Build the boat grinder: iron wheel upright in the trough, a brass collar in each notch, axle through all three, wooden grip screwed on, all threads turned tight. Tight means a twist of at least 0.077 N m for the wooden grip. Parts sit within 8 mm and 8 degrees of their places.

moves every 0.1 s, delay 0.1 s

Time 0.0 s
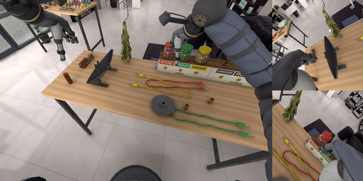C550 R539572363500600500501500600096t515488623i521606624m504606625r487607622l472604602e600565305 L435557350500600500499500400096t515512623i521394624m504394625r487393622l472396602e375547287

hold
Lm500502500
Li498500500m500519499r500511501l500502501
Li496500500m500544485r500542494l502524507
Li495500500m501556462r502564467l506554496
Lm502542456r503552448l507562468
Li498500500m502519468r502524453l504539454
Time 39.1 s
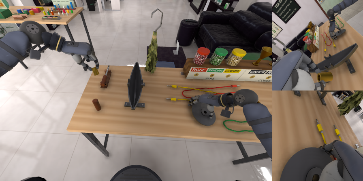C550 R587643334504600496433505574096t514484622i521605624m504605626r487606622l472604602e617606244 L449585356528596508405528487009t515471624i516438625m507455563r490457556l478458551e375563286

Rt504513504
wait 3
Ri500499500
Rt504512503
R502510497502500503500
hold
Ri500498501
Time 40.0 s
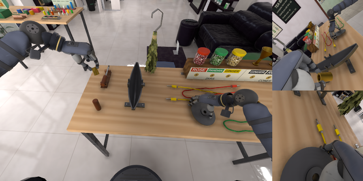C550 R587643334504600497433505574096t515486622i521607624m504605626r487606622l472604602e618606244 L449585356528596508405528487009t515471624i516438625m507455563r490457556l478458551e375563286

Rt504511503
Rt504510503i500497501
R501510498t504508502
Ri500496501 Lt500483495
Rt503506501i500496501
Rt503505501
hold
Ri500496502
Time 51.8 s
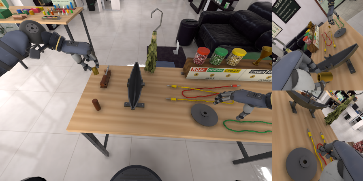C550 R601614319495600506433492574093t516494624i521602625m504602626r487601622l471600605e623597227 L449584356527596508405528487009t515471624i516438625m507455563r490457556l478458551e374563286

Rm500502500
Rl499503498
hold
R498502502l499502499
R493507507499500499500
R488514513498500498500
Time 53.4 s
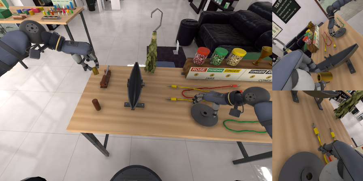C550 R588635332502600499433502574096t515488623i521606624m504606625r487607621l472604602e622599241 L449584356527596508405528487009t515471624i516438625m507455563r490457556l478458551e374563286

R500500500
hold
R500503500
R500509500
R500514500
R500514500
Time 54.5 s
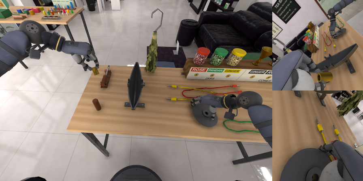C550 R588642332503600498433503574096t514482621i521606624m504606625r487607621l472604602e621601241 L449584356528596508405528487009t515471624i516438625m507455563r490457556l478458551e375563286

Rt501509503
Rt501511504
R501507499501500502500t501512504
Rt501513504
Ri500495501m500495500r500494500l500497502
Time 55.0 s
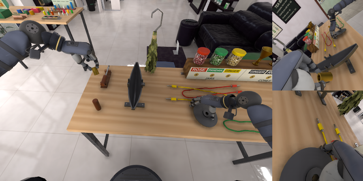C550 R588643332504600497433504574096t514483621i521606624m504606625r487607621l472604602e621601241 L449584356527596508405528487009t515471624i516438625m507455563r490457556l478458551e375563286

R501508498501500502500t501510503
R502509496i500501500r500494500l500496502
R503509496500500501500t501513503m500495500r500495500l500497502
R503509496
R503509496t501511503i500492502m500499500r500496500l501497502
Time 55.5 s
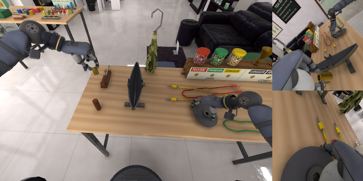C550 R589643331505600496433506574096t514486622i521607624m504601625r487600621l472600605e622600241 L449584356528596508405528487009t515471624i516438625m507455563r490457556l478458551e375563286

Rt502527505i500482505m500497501
Rt503543503i499474506m500493501
Rt503548501i499473504m500491500
Rm500493499
Rt503544501i499475504
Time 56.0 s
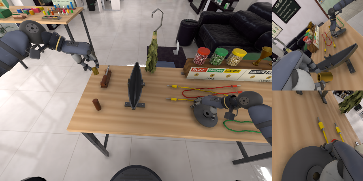C550 R590642331506600496434507575092t513490623i521604624m504591626r487596621l473596606e622600240 L449584356528596508405528487009t515471624i516438625m507455563r490457556l478458551e375563286

Ri501510496
Ri501513495m500496499
Ri501514494m500495499
Ri501506497m500489500
Ri500500501m501485500
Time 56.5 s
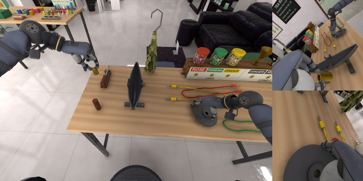C550 R590642331507600495434508574096t513495624i522617619m504596624r487597621l473597606e622600241 L449584356527596508405528487009t515471624i516438625m507455563r490457556l478458551e375563287

Ri500495503
hold
hold
Ri499494503
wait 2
R500504500499499500500
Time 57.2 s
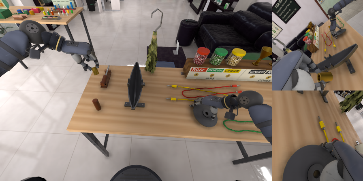C550 R590642331507600495434508574095t513494624i522615620m504593625r487596621l473597606e622599241 L449584356528596508405528487009t515471624i516438625m507455563r490457556l478458551e375563286

R500497500494499497500
R501494501491500494500t502535500
R500493501490500492500
R499490500489500490500
R498489500489500489500
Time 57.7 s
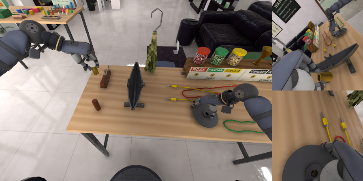C550 R590640329517597481435525571082t515507626i522615620m504593624r487596621l473597606e622597248 L449584356527596507405528487009t515471624i516438625m507455563r490457556l478458551e374563285

R498492501489500489500t500507500i499496502m501490500
R499493502490500491500t500505499
R500495501494500494500i500499500
Rm500496499
hold
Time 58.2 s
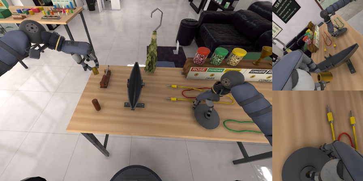C550 R590637329533587463441550564049t515531625i521607624m505584625r487596621l473597606e619597262 L449584356527596507405528487009t515471624i516438625m507455563r490457556l478458551e374563285

Ri500503499
R500498500
R500500500500500500500
hold
hold
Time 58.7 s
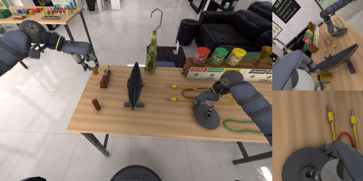C550 R590637329534586463442550564048t515533625i521609623m505583625r487596621l473597606e619597262 L449584356527596508405528487009t515471624i516438625m507455563r490457556l478458551e374563286

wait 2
R499498500
R499497500
hold
R499498500501501501500
hold
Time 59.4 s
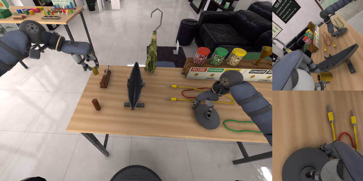C550 R590637329534586463442551564048t515533625i521609623m505584625r487596621l473597606e619597262 L449584356527596507405528487009t515471624i516438625m507455563r490457556l478458551e374563286

hold
R499497501499500499500i500493502m499500500r500495500
R498496501498500497500i500485502r500487500l500493503
R498496501498500497500i500486502m499500500r500487500
R498497501498499498500i500487501m500499500r500487500l500492502
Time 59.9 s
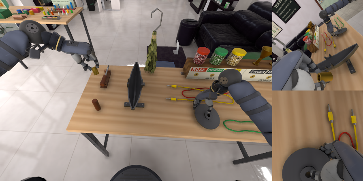C550 R589636330536585461444553563044t515533625i521598625m504586626r487588621l472593608e618597264 L449584356527596508405528487009t515471624i516438625m507455563r490457556l478458551e374563286

R499497500498500499500t500503499i500500501m500498500r500499500l500497501
R500496500499500499500t502516494i500495502m500495499 L500499499
Rt503529486i500487501m500491498r501503500
R500496499t505533481i499479501m500488497r501497500
Rt503522487i499482500
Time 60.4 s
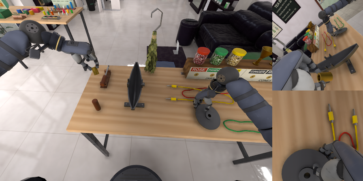C550 R589635330537583458444556561025t517547620i521592627m504583625r487586622l472589609e617597266 L449584356527596507405528487009t515471624i516438625m507455563r490457556l478458551e374563286

R500497499t501509495i500486499m500491498r500494500l500497500
R499497500t500501501m501491498r500494499
Rt500502501i500488499m501489498l500497500
R500498500t500508498i500486497m501485496r500495499l500495500
R500498500m500485496l500494500
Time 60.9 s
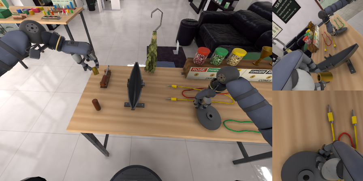C550 R589634330538583458444556561000t519564611i521580627m504578625r488580621l472585609e617597267 L449584356527596507405528487009t515471624i516438625m507455563r490457556l478458551e375563286

R499498500t500508497i499485497r500495500
R499498500m500484495
hold
R500499500
hold
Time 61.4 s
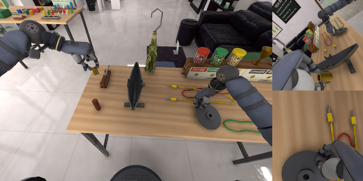C550 R589633331538583458445556561000t518566612i520581626m503579626r487580622l472579609e617597268 L449584356527596507405528487009t515471624i516438625m507455563r490457556l478458551e375563286

R500499500
R500499499
R500499499
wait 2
R502495497504500504500
R504491494508500507500t500507496m501483494
R508488491511500510500
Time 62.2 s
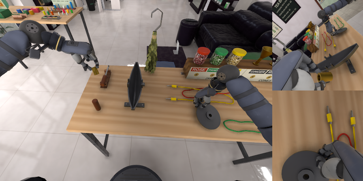C550 R589632331537584460444554562000t518566612i520581626m503579626r487580622l472579609e617596267 L449584356527596507405528487009t515471624i516438625m507455563r490457556l478458551e375563285

R509486488513500512500
R511485487515501513500
R511486487515500514500
R512487486515500514500e510492453
R512488485515500514500e501503452
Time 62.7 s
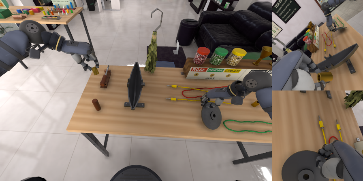C550 R593626326518596480435526571000t518566611i520581626m503579626r487580622l472579609e627590248 L449584356527596507405528487009t515471624i516438625m507455563r490457556l478458551e375563286

R514490484515500514500e492515454
R515492484515500513500e483525459
R515493484515500513500
R515495484515500513500
R515497483515501514500
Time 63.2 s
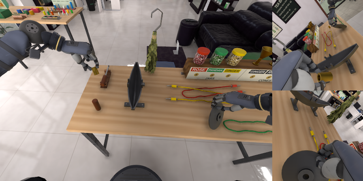C550 R598621321496600505433494574000t518566612i520581626m503579626r487580622l472579609e622598226 L449584356527596507405528487009t515471624i516438625m507455563r490457556l478458551e375563286

R515498483515501514500
R515499483514500513500
R514501484514500513500t501508495m501485496r500494499
R513502485514500512500
R511503487512500511500
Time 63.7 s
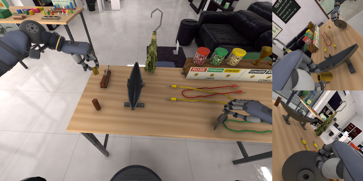C550 R605618312471590532440456567000t518565612i520581626m503579626r487580622l472579609e608611215 L449584356527596508405528487009t515471624i516438625m507455563r490457556l478458551e374563286

R509502490510500509500
R506499493507500507500
R503495497504500504500
R500491499
Rt501511494r501494499
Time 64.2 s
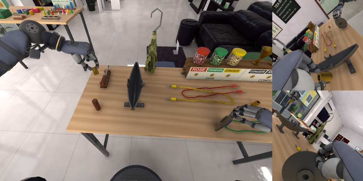C550 R609619308459580545447440559000t519564613i520579626m503577626r487578622l472579609e601616213 L449584356527596508405528487009t515471624i516438625m507455563r490457556l478458551e374563286

R499494499t501517489i500486497m501487495r501495500l500497500
Rt502521487i501488497m501488496
Rt501521488l500496500
R499497500500500500500t500515493i500492499m500492498l500498500
R496496503496501496500t500505497i500497500m500497499r500500499l500501500
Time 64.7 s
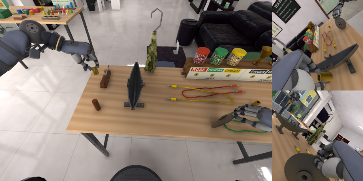C550 R609617308459580545447439559000t519560618i521576625m504573626r488573621l472576609e601615213 L449584356527596508405528487009t515471624i516438625m507455563r490457556l478458551e374563286

R493496506492501492500t500498499i499500500m500501500r500501500l500503500
R491497508490501490500t499496499i500501500m500502500r500503500l500505500
R491499509488501490500i500502499m500503499l500502500
R493501509488502490500i500502500r500501500l500499500
R494503508488503490500i500501500m500499500r500497500l500496500
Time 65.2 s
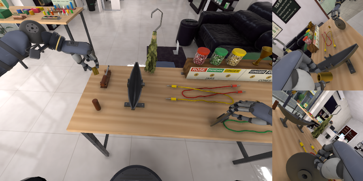C550 R606616311472590533440457568004t519558617i520578626m504575626r488575621l472580609e608610214 L449584356527596508405528487009t515471624i516438625m507455563r490457556l478458551e375563286

R495503507488503489500t500499500m500497500r500495500l500494500
R495503505488502490500m500495500r500493500l500493500
R496504505489502491500i500498500m500495500r500494500l500493500
R497505505490501492500i500496500r500494500l500495500
R497506505491501494500i500495500m500495500
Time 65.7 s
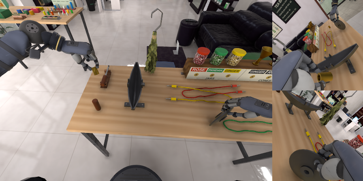C550 R604618314491599513438484577005t519556617i520579626m503574626r488571622l472571609e618600218 L449584356527596508405528487009t515471624i516438625m507455563r490457556l478458551e375563286

R498506503493501496500t500501500i500495500r500495499
R500506501496501498500i500494500
Ri500494500m501495499
Rt499502499i500493499r500496499
Rt499503499i500493499
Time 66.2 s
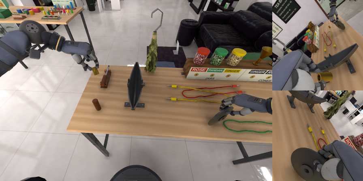C550 R603618316497600504438495579004t519555618i520577626m503573626r487568621l472569609e623595222 L449584356527596508405528487009t515471624i516438625m507455563r490457556l478458551e375563286

Ri500492499
Ri500492499m500496499r501497499
Rt498504499i500491499
hold
Rt498504498i500490498m501496498r500498499
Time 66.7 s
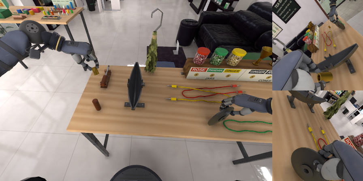C550 R603618316497600504438495579004t520555618i520576626m503572626r488566621l472569609e623596222 L449584356527596508405528487009t515471624i516438625m507455563r490457556l478458551e375563286

Rt498504498i501489498
Rt498505498i501488498
hold
Rt497505498i500487498
Rt497505497r500499500
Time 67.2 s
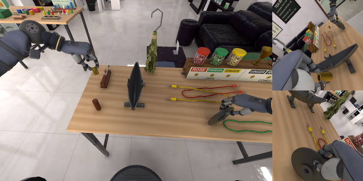C550 R603618316497600504438495579004t520556618i520576626m504572625r488567621l472569609e623596222 L449584356527596508405528487009t515471624i516438625m507455563r490457556l478458551e375563286

Rt497506497i500486498m500495499
hold
Rt497506497i500485498
Ri500485497
Rt497507496i500484497
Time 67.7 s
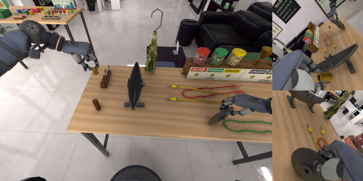C550 R603618316497600504439495579004t519555618i520576626m504572626r488567621l472569609e623596222 L449584356527596508405528487009t515471624i516438625m507455563r490457556l478458551e375563286

hold
Rt496508496i501484497
Ri501483496
hold
Rt497509495i500482496m500495499l500499500
Rt494488501i500491498m500504500r501506500l500508500
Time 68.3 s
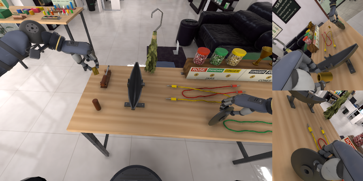C550 R603618316497600504439495579004t519555618i520575626m504572626r488567621l472569609e623596222 L449584356527596508405528487009t515471624i516438625m507455563r490457556l478458551e375563286

R502504499t492473504i501492498m500505500r501508501
Rt491465504i501494498m501506499r500509501
Rt494466503i501499499m500503500r499504500
Rt501484502i500507501m500499500
R500500499t504496502i500508502m500497500r500499500
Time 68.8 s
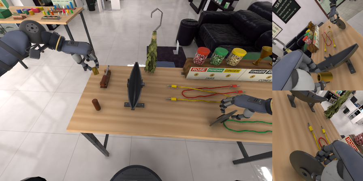C550 R603619315497600503438496579035t510522622i521569624m504577625r488576622l472576610e622596221 L449584356527596508405528487009t515471624i516438625m507455563r490457556l478458551e374563286

R500501499t504505501i500505501
Rt503506501i500500501
Rt502505500i500499500
R500501500t502504500
Rt501504500
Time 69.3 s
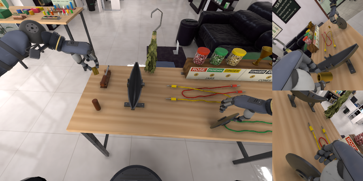C550 R604619315497600503438496579041t515518624i521575626m504574625r488575622l472576610e622596221 L449584356527596508405528487009t515471624i516438625m507455563r490457556l478458551e374563286

hold
R500500500
hold
Ri500499500m500499500r500498500l500499500
R500500500500502500500t499500500i500495500m500495500r500494500l500496500
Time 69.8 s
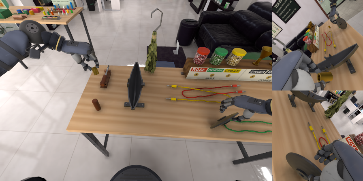C550 R604619315497600503438496579038t516521625i521574625m504574625r488575622l472576610e622596221 L449584356527596508405528487009t515471624i516438625m507455563r490457556l478458551e374563286

R500501501500505500500
R501502501500507500500i500495500m500495500r500494500l501496500
R501502501500508500500i500495500m500495500r500494500l501495500
R500502501500507500500i500495500m500495500r500494500l500495500
R500502500500505500500i500495500m500495500r500494500l500495500
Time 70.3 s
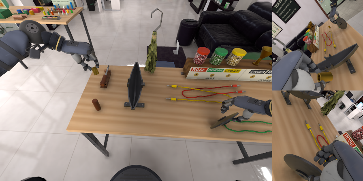C550 R604620315498600503446496584033t515520625i521568625m504568625r488567622l473571610e621597220 L449584356527596508405528487009t515471624i516438625m507455563r490457556l478458551e375563286

R500501500i500495500m500495500r500494500l500495500
Ri500495500m500495500r500494500l500494500
Ri500495500m500495500r500494500l500494500
Ri500495500m500495500r500494500l500494500
Ri500495500m500495500r500494500l500494500
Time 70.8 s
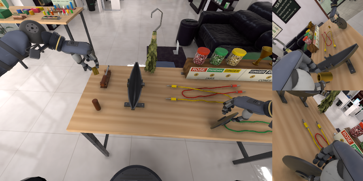C550 R604620315498600504450496586025t515520625i521560625m504560625r488558622l472562610e621598219 L449584356527596508405528487009t515471624i516438625m507455563r490457556l478458551e374563286

Ri500495500m500495500r500495499l500494500
Ri500494500m500495500l500494500
Ri500494500m500495500
Rt501511498i500497498m500499499r500498500l501497500
Rt502525494i499492495m500497497
